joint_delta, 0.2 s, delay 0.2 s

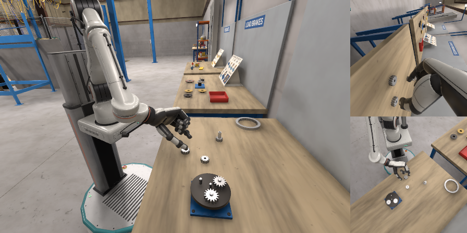R joints 25 15 127 -89 -72 3, 567 -1 76, 71 17 -68, -26 96 -3, 38, tips 22 26 176, 22 108 178, 9 62 105, -14 57 94, -30 56 85. Torso joints 512. Base. Camera 832 -486 470, -49 75 -45, 85 52 -5

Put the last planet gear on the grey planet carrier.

R493513549544540427500t500500500i500500500m500500500r499500499l500500499 B500500500
